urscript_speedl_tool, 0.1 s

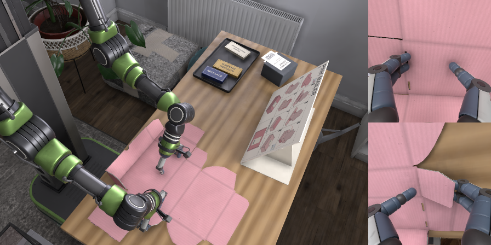R -71 1082 411, 5 100 7, -55 8 -83, 47, tips 0 -33 130, 12 32 131, -12 32 131. L -21 1082 619, 0 100 0, -56 0 -83, 78, tips 0 48 144, 12 -45 146, -12 -48 145. Base. Camera 1900, 3 80 60, 100 -3 0

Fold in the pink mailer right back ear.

speedl(in_tool([0.004, -0.149, -0.072, 0.00, 0.00, 0.00]), a=5) # right
rq_move(161) # right
set_thumb([0.000, 0.000, 0.000]) # right
set_index([0.000, 0.000, 0.000]) # right
set_middle([0.000, 0.000, 0.000]) # right
speedl(in_tool([0.000, 0.000, 0.000, 0.00, 0.00, 0.00]), a=5) # left
rq_move(129) # left
set_thumb([0.000, 0.000, 0.000]) # left
set_index([0.000, 0.000, 0.000]) # left
set_middle([0.000, 0.000, 0.000]) # left
set_base([0.000, 0.000, 0.00])
